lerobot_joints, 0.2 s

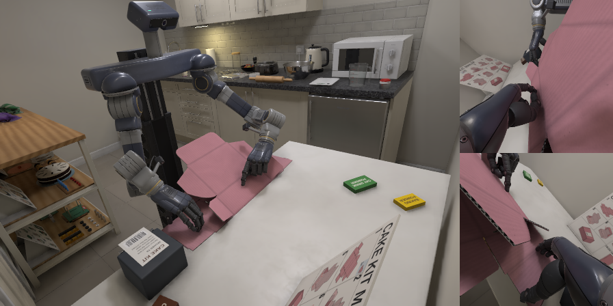R joints 43 21 -14 106 36 -98 -41, 451 -310 15, 4 1 -100, 90 44 4, 89, tips 15 -5 124, 21 98 125, 4 99 125, -12 99 122, -28 98 106. L joints 26 51 -62 79 80 -68 -44, 503 -17 27, 0 -23 -97, -18 96 -23, 0, tips 32 -77 95, 28 -109 121, 5 -41 64, -10 -38 58, -22 -37 54. Torso joints 552. Base. Camera 1000 -652 546, -61 65 -45, 76 64 -11
{"right_j1.pos": 43.0, "right_j2.pos": 20.8, "right_j3.pos": -13.5, "right_j4.pos": 105.8, "right_j5.pos": 36.2, "right_j6.pos": -98.2, "right_j7.pos": -41.0, "right_grip.pos": 92, "right_thumb_x.pos": 15.2, "right_thumb_y.pos": -5.2, "right_thumb_z.pos": 124.1, "right_index_x.pos": 21.3, "right_index_y.pos": 98.5, "right_index_z.pos": 125.4, "right_middle_x.pos": 3.9, "right_middle_y.pos": 98.6, "right_middle_z.pos": 125.4, "right_ring_x.pos": -12.4, "right_ring_y.pos": 99.1, "right_ring_z.pos": 121.6, "right_little_x.pos": -27.9, "right_little_y.pos": 97.7, "right_little_z.pos": 105.8, "left_j1.pos": 25.9, "left_j2.pos": 50.9, "left_j3.pos": -61.8, "left_j4.pos": 79.0, "left_j5.pos": 80.2, "left_j6.pos": -68.0, "left_j7.pos": -44.3, "left_grip.pos": 0, "left_thumb_x.pos": 32.1, "left_thumb_y.pos": -77.3, "left_thumb_z.pos": 95.2, "left_index_x.pos": 27.7, "left_index_y.pos": -108.6, "left_index_z.pos": 121.4, "left_middle_x.pos": 5.0, "left_middle_y.pos": -40.6, "left_middle_z.pos": 63.6, "left_ring_x.pos": -10.1, "left_ring_y.pos": -37.6, "left_ring_z.pos": 58.3, "left_little_x.pos": -22.2, "left_little_y.pos": -37.4, "left_little_z.pos": 54.4, "t1.pos": 552.1, "forward.pos": 0.0, "left.pos": 0.0, "turn_left.pos": 0.0}

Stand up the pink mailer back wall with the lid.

{"right_j1.pos": 43.1, "right_j2.pos": 19.9, "right_j3.pos": -13.6, "right_j4.pos": 104.6, "right_j5.pos": 35.8, "right_j6.pos": -97.3, "right_j7.pos": -41.8, "right_grip.pos": 77, "right_thumb_x.pos": 16.2, "right_thumb_y.pos": -0.2, "right_thumb_z.pos": 126.1, "right_index_x.pos": 21.3, "right_index_y.pos": 97.9, "right_index_z.pos": 125.2, "right_middle_x.pos": 1.9, "right_middle_y.pos": 94.9, "right_middle_z.pos": 126.5, "right_ring_x.pos": -12.4, "right_ring_y.pos": 98.9, "right_ring_z.pos": 121.6, "right_little_x.pos": -28.1, "right_little_y.pos": 99.9, "right_little_z.pos": 105.1, "left_j1.pos": 22.8, "left_j2.pos": 52.4, "left_j3.pos": -58.3, "left_j4.pos": 70.1, "left_j5.pos": 88.6, "left_j6.pos": -72.7, "left_j7.pos": -49.1, "left_grip.pos": 0, "left_thumb_x.pos": 32.2, "left_thumb_y.pos": -77.5, "left_thumb_z.pos": 94.9, "left_index_x.pos": 27.9, "left_index_y.pos": -90.4, "left_index_z.pos": 125.4, "left_middle_x.pos": 5.1, "left_middle_y.pos": -40.6, "left_middle_z.pos": 63.5, "left_ring_x.pos": -10.2, "left_ring_y.pos": -37.7, "left_ring_z.pos": 58.3, "left_little_x.pos": -22.0, "left_little_y.pos": -38.0, "left_little_z.pos": 54.8, "t1.pos": 551.0, "forward.pos": 0.0, "left.pos": 0.1, "turn_left.pos": 0.0}
